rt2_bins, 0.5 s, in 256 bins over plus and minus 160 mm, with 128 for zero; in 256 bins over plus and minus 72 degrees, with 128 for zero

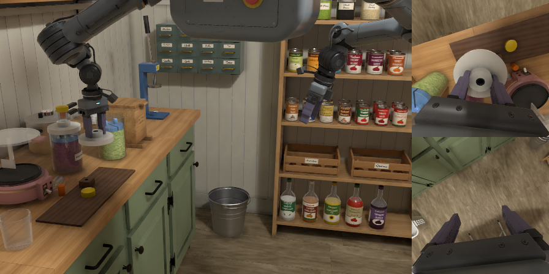R 466 -30 243, -2 29 -96, 100 0 -2, 94. L 109 618 184, 0 0 -100, -99 16 0, 46. Base. Camera -988 -455 657, 82 47 -31, 50 -87 -1

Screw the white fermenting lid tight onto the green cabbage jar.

0 128 128 128 128 128 128 0 206 173 156 127 128 153 158 128 128 128
